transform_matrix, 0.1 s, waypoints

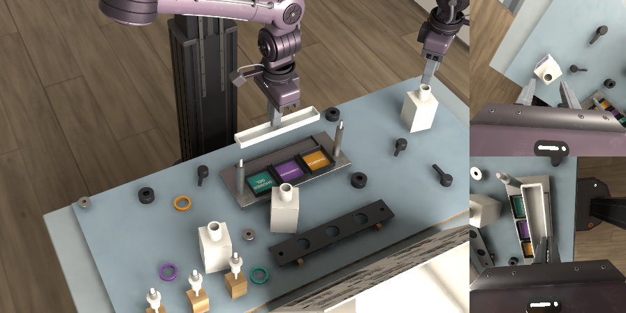R 368 -47 996, 0 -1 -100, -100 0 0, 2. L 421 323 1024, 0 0 -100, 56 -83 0, 46. Base. Camera 1178 -545 1933, -60 30 -74, 45 89 -1
right matrix: -0.002 -1.000 -0.005 0.368 -1.000 0.002 -0.006 -0.047 0.006 0.005 -1.000 0.996; gripper: 0.002
left matrix: 0.826 0.564 0.000 0.421 0.564 -0.826 -0.005 0.323 -0.003 0.004 -1.000 1.024; gripper: 0.046
base: 0.000 0.000 0.000

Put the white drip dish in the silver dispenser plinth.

right matrix: -0.002 -1.000 0.002 0.364 -1.000 0.002 -0.004 -0.033 0.004 -0.002 -1.000 0.956; gripper: 0.000
left matrix: 0.822 0.570 0.002 0.421 0.570 -0.822 -0.004 0.321 -0.001 0.004 -1.000 1.024
